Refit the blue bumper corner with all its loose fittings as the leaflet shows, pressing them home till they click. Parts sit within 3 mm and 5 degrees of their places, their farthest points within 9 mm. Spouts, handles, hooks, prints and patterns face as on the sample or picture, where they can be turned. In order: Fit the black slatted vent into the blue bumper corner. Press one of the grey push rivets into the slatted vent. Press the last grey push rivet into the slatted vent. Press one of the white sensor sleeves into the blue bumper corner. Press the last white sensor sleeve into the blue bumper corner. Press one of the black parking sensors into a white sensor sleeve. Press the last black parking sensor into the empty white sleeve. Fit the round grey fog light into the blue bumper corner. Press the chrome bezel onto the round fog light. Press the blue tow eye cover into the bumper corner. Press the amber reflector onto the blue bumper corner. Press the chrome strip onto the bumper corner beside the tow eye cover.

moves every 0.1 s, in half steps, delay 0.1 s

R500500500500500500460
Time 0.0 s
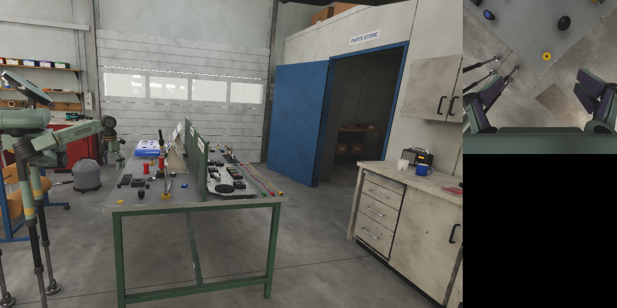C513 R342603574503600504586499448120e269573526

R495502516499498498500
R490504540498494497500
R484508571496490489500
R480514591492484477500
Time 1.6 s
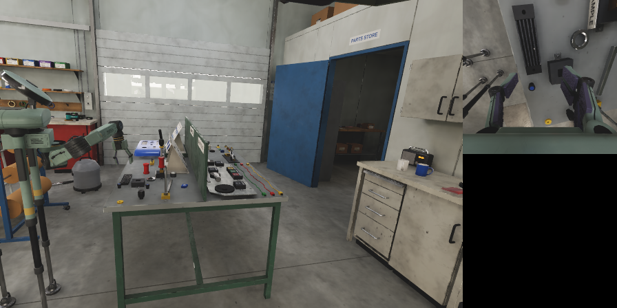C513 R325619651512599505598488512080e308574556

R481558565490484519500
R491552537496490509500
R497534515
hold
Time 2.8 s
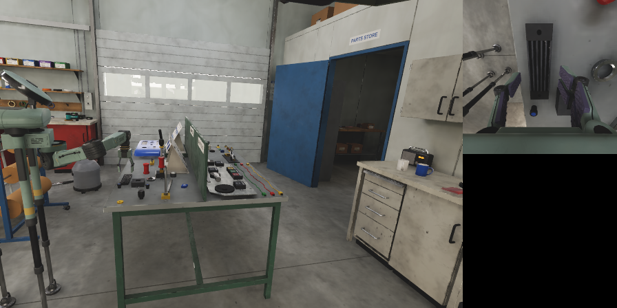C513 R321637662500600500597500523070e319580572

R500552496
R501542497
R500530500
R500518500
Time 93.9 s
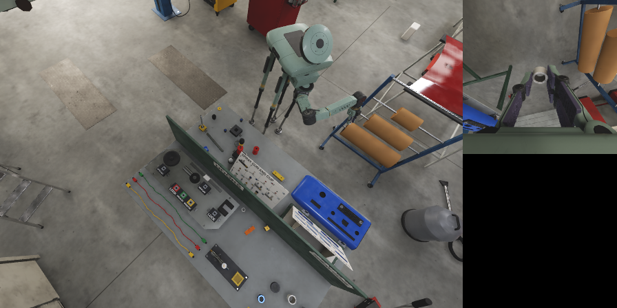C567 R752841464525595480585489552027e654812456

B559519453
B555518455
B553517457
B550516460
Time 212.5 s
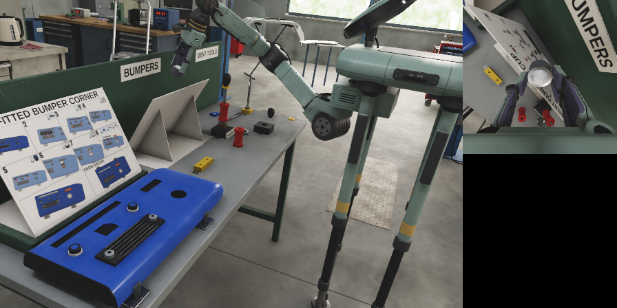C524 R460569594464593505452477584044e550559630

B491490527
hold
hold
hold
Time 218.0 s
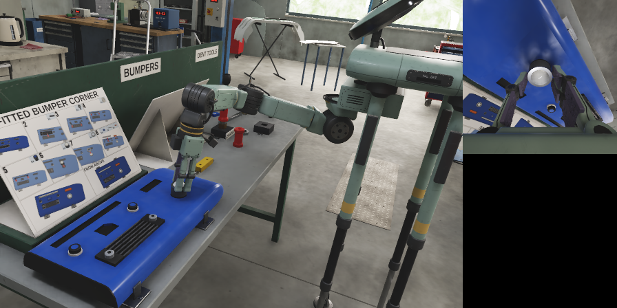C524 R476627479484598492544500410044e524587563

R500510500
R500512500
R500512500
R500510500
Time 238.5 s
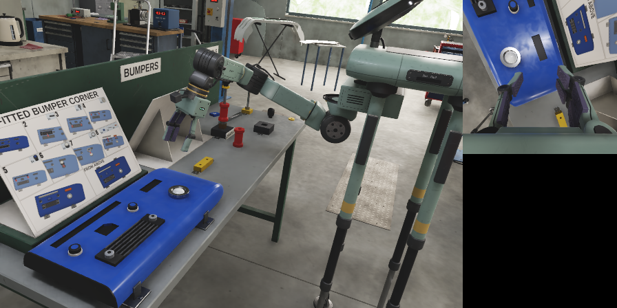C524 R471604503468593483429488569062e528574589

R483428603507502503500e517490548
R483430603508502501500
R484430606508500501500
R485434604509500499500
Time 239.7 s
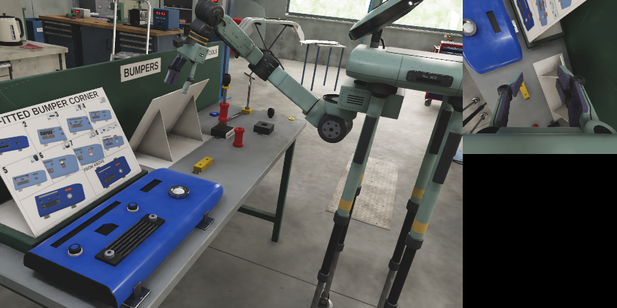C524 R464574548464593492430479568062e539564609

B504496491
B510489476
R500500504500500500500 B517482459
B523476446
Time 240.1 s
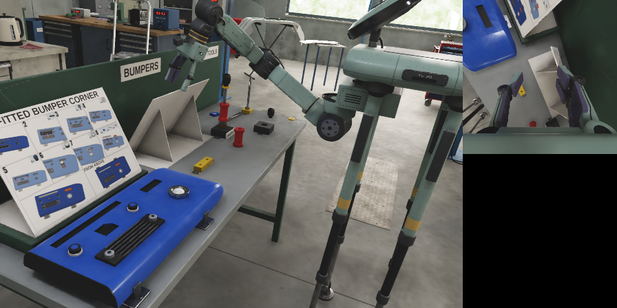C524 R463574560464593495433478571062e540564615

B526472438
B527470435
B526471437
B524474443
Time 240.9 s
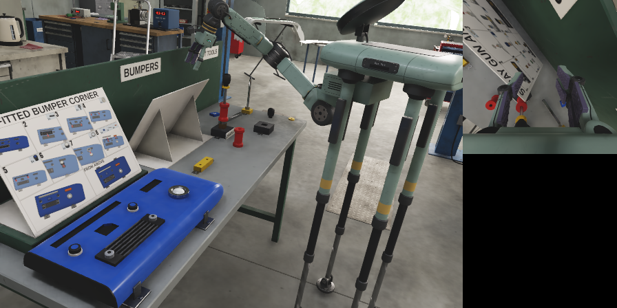C524 R468574646464593505457479588062e559564677

hold
hold
hold
hold
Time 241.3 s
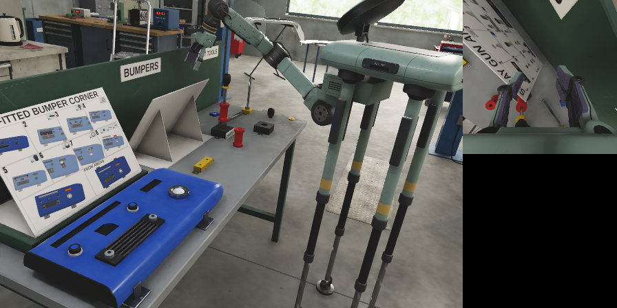C524 R468575645464593505457478588062e559564677

hold
R505516528503498499500
R510532558504496500500
R516548585507496499500
R521556600510494498500
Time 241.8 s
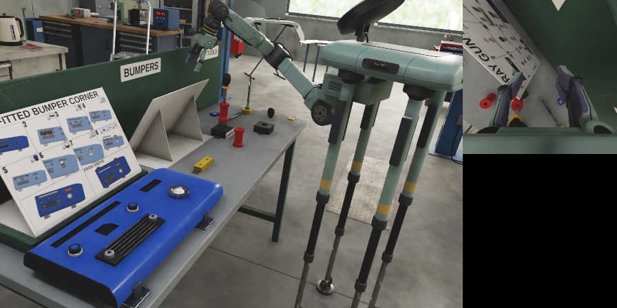C524 R469578651464593507456477587062e561566681

R524562608512492496500
R527564607512490496500
R530568606512490496500
R531566602511490494500
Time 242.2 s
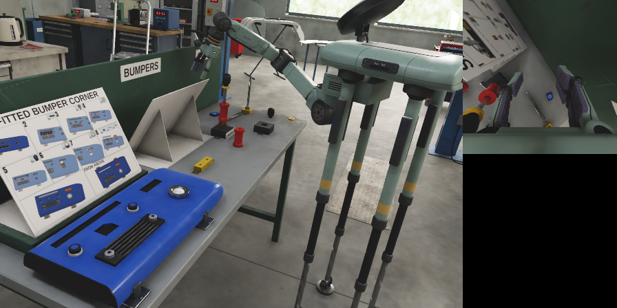C524 R474590673465593512451471582062e572573693

R532568600511488494500
R534572601511488494500e547548539
R533574596509490493500
R533576592505490487500
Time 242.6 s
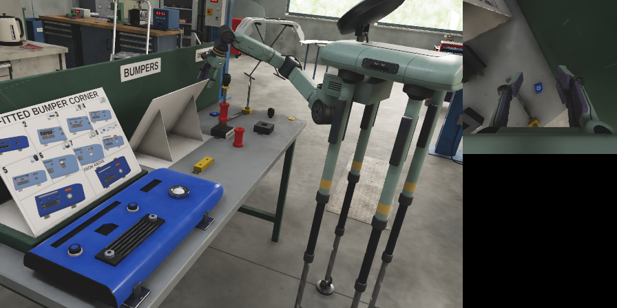C524 R481605694467593517443466575062e583582703

R535580586494490474500
R535584582482490460500
R532584570477490458500
R528586557478492465500
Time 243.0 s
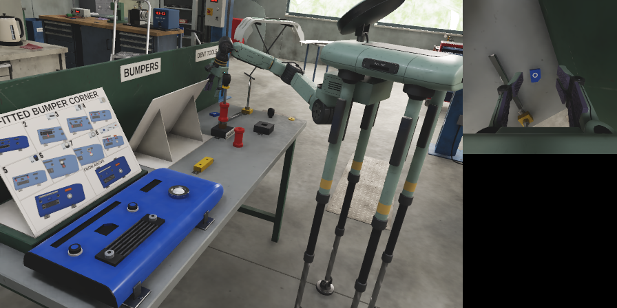C524 R488622713483598511433480571062e585590706

R519572538487496479500e479512493
R509554519497498492500e500504500
R505530509
hold
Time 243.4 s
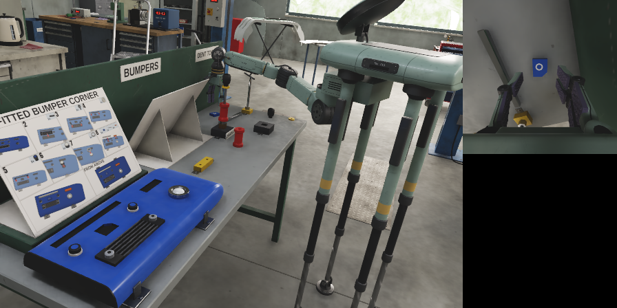C524 R493638722500600500428500569062e579594704

hold
hold
hold
hold
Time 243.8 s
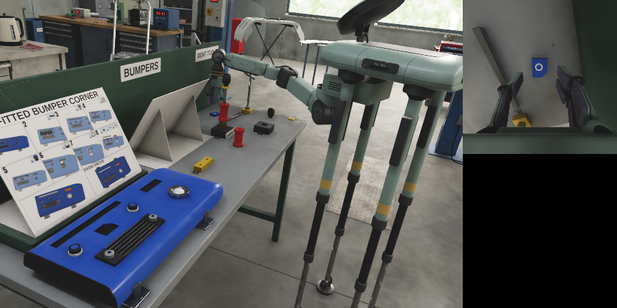C524 R493639722500600500428500569062e580594704

R498500499
hold
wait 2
R500516500500498500490
R501532498
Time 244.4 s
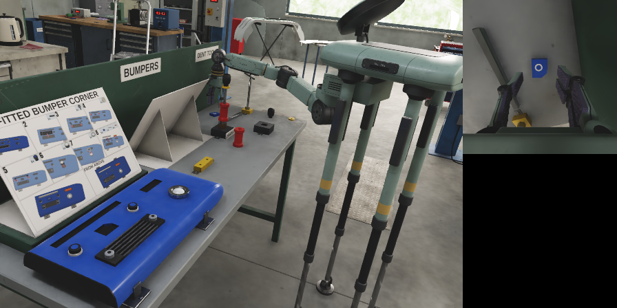C524 R493639722500600500428500569062e580594704

R500542500
R502542501
R502536501
R500526500
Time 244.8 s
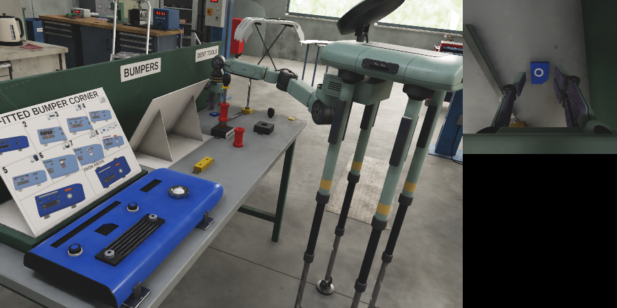C524 R493648722500600500427500569052e581598705

R500512500
hold
hold
hold
R500500500500500500475
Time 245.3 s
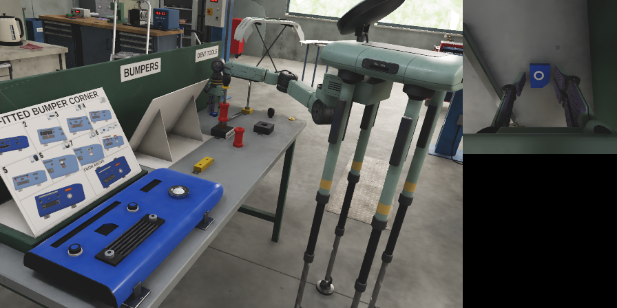C524 R493650722500600500427500569052e581600706

hold
hold
hold
hold
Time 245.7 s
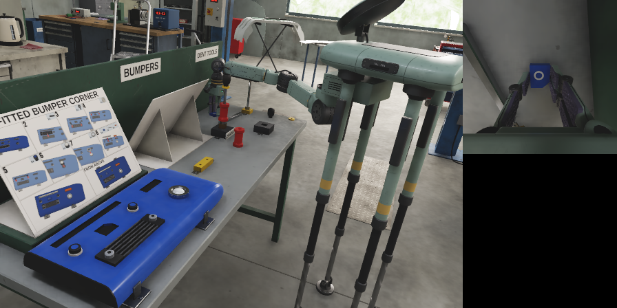C524 R493650722500600500427500569036e581600706

hold
hold
hold
hold
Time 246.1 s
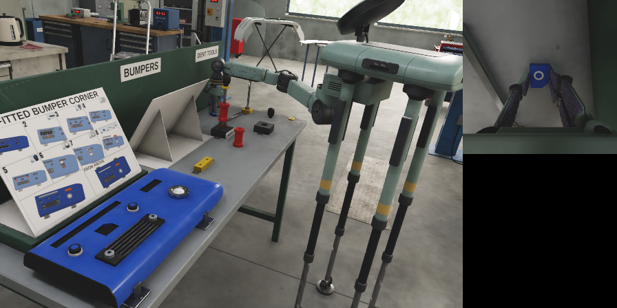C524 R493650722500600500427500569035e581600706

hold
R500488500
R500468500500502500490
R498440495506504507500
R496414488514510519500
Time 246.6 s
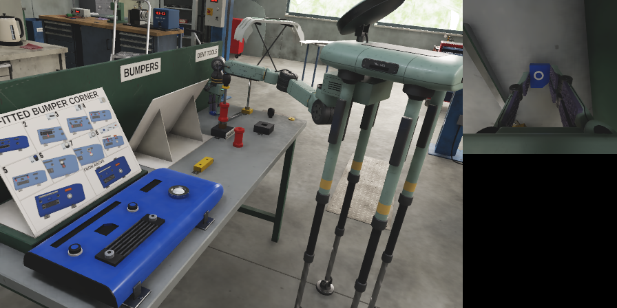C524 R493647722500600500428500569035e581598706

R496396479521516533500
R495392470524520540500
R495390461519522536500e554458505
R494384452506524526500
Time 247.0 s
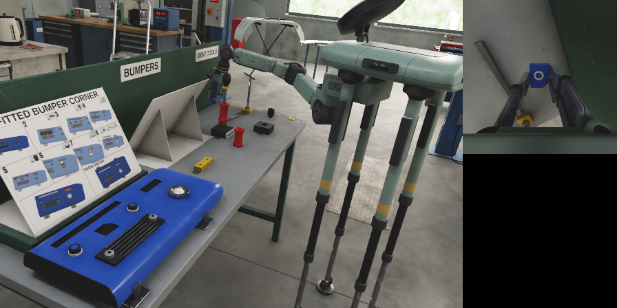C524 R492627718480597515438475574035e592588707

R496384448496524516500
R498384447492524510500
R499382445489524506500
R500384444488522504500
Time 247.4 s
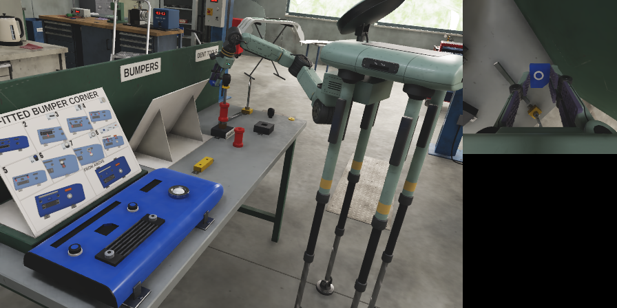C524 R491603707470593521456467584035e594577705

R502396449490518504500
R503412458494512504500
R503440473497508503500
R501472487
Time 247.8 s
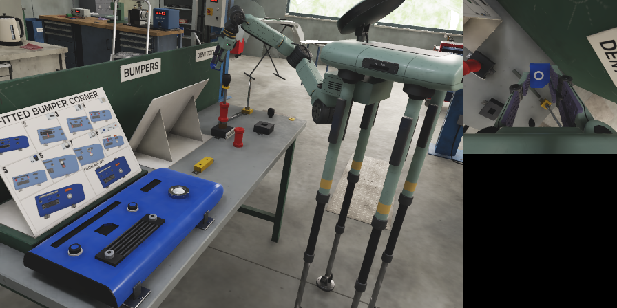C524 R492581697469593518469472591035e589566698

hold
hold
hold
hold
B500501502
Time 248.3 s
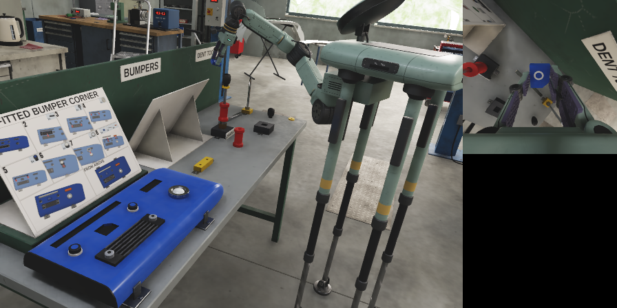C524 R492577695469593518470472591035e589564696

B501504508
B503507517
B505511527
B507515536
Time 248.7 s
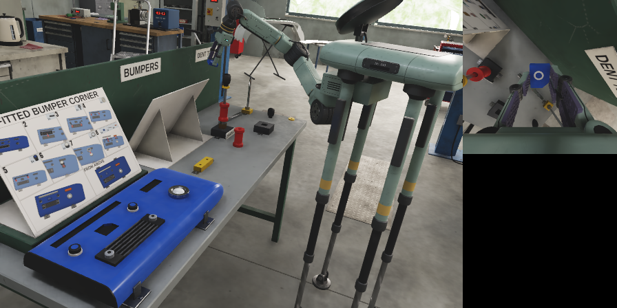C524 R486577689468593517467472590035e585564694

B508518543
R498500499 B509521551
B510525558
B511528565
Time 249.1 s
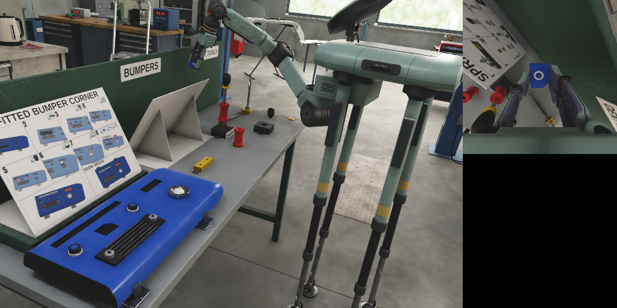C524 R466577662466593513455473585035e565564681

B511529569
B511531574
B512532577
B513534579
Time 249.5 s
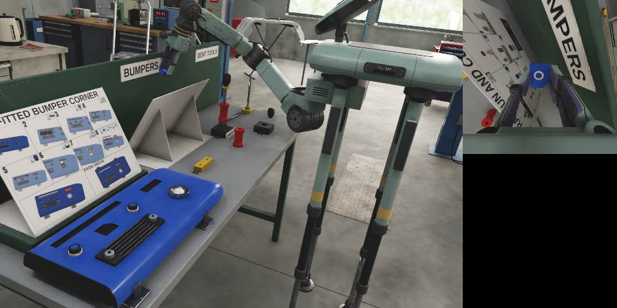C524 R441577614465593506439472574035e535564654

B513535582
B513535582
B513534580
B513533579
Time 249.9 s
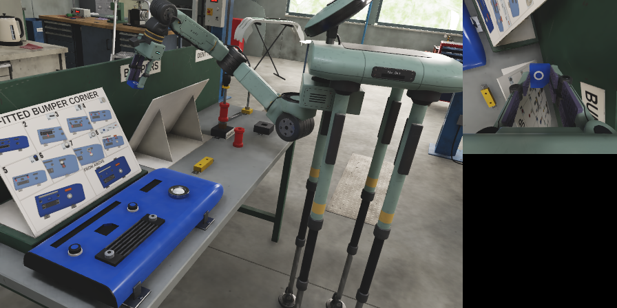C524 R427577554464593497423472557035e508564616

B512531575
B511530572
B511528567
B510526561
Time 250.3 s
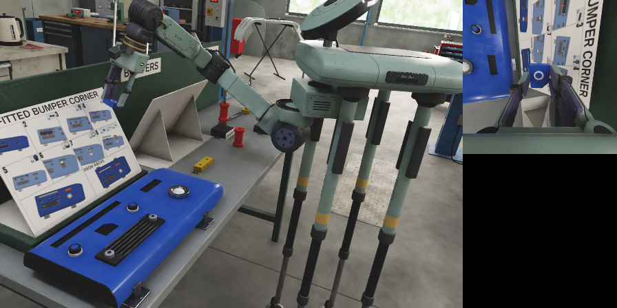C524 R426577498466593489412472539035e491564576

B509523554
B508519546
B507516538
B506513531
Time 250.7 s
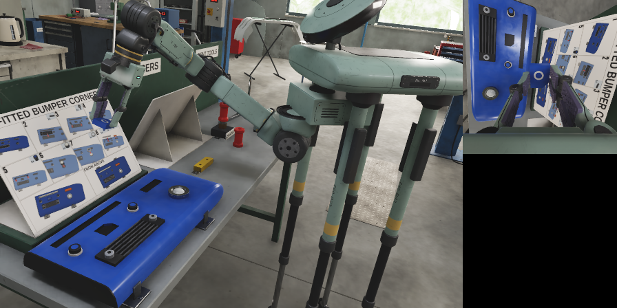C524 R433577459468593485407472525035e485563544

B504509522
B502505513
hold
hold
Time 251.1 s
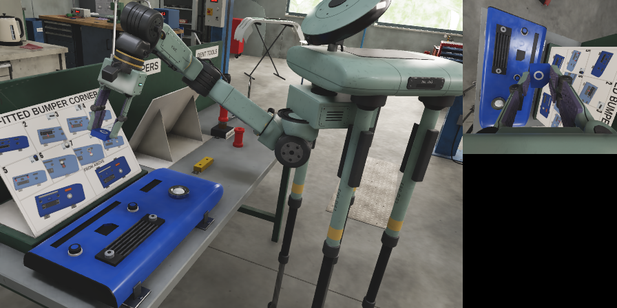C524 R437577445469593483406472520035e484564530

hold
hold
hold
R501526492498502499500
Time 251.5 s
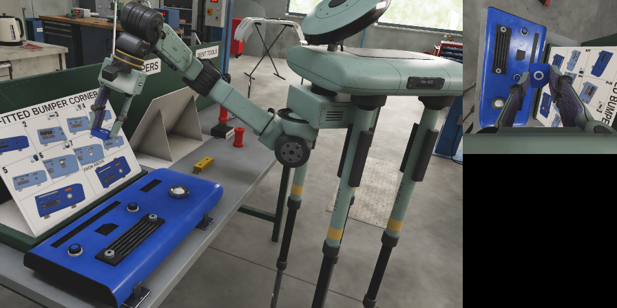C524 R437577446469593482406472520035e484564530

R503554482499506497500
R503580473497510497500
R503594467493512497500
R503602467495514491500
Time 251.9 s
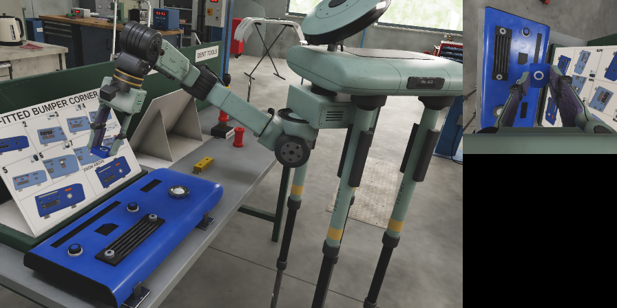C524 R437590441469593482407474525035e482567531

R504602469502514484500
R504602469512514470500
R505598474520514463500
R504590480520514463500
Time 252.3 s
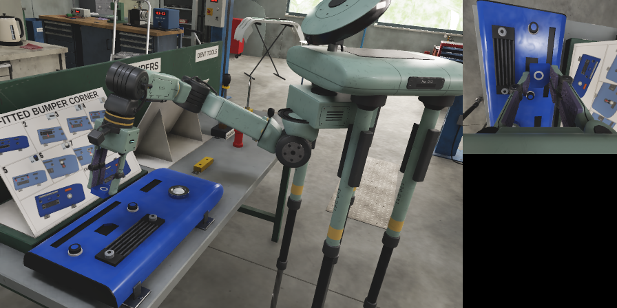C524 R438611435483598489407488534035e478576525

R502584484516512472500
R502568490511506485500
R502552494
R501526498
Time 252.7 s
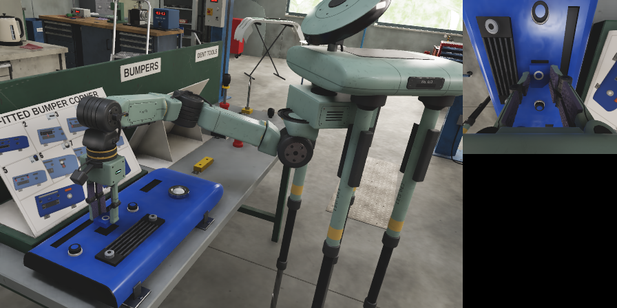C524 R439628432500600500408500540035e475584513

hold
hold
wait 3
R500500500500502500500
R497500501
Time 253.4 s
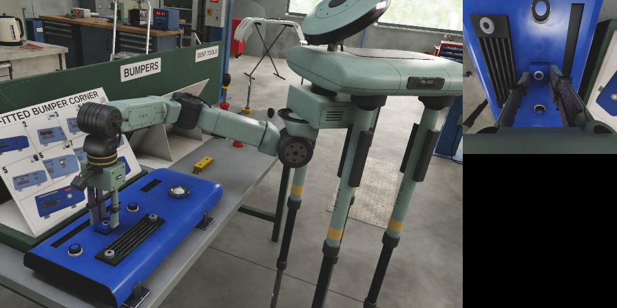C524 R439630432500600500408500540035e474586513

hold
hold
hold
R502502501
R503504499500498500500
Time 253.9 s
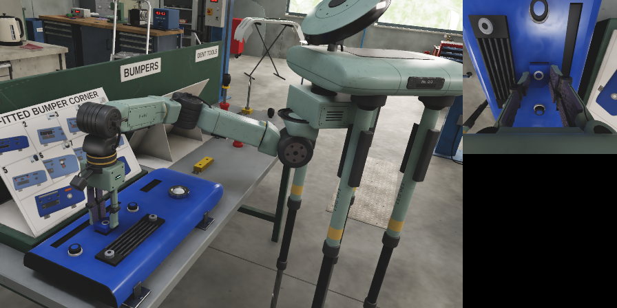C524 R438630432500600500409500541035e474586513

R500506500
R500508500
R500510500
R500510500
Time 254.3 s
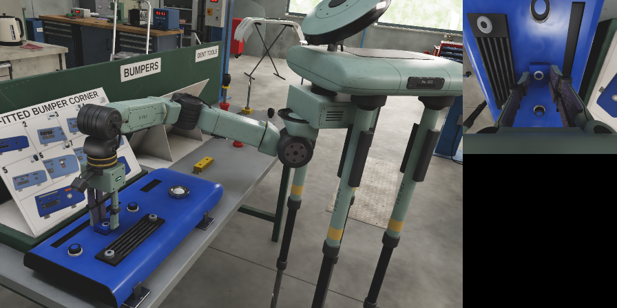C524 R439631432500600500408500540035e474586513

R500510500
R500512500
R500508500
hold
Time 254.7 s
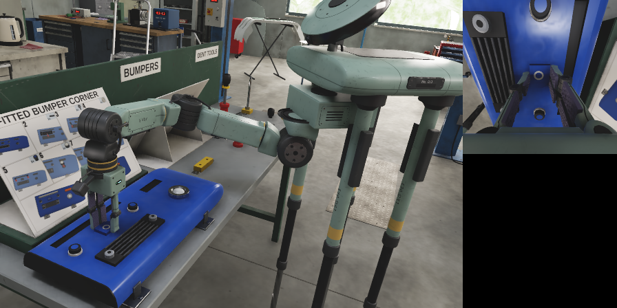C524 R439633432500600500408500540035e474587514

hold
R500512500
R500518500
R500524500
R500530500
R500532500
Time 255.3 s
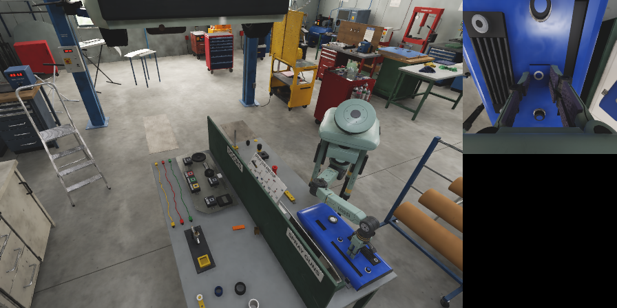C536 R675801433500600499408500460035e639755515

R500536500
hold
hold
R500526500
R500516500
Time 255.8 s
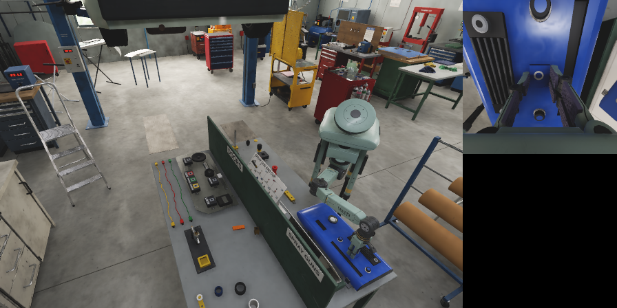C536 R675801433500600499408500460035e639755515

R500508500
R500502500
R500500500
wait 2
R500500500502500499517
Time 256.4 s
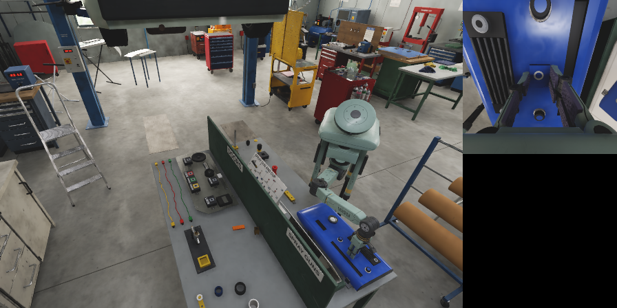C536 R675801433500600500408500460035e639755515

hold
hold
hold
hold
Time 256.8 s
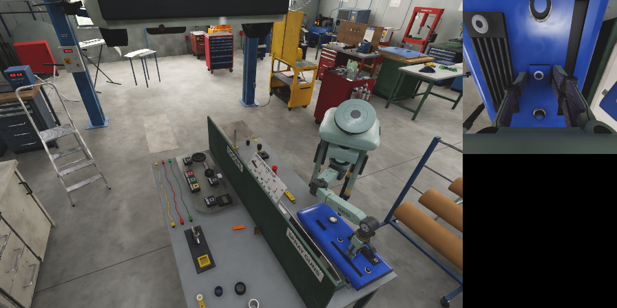C536 R675801433500600500408500460052e639755515

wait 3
R501488502
R501470502
R503450514492504501500
R507434536480508503500e463470545
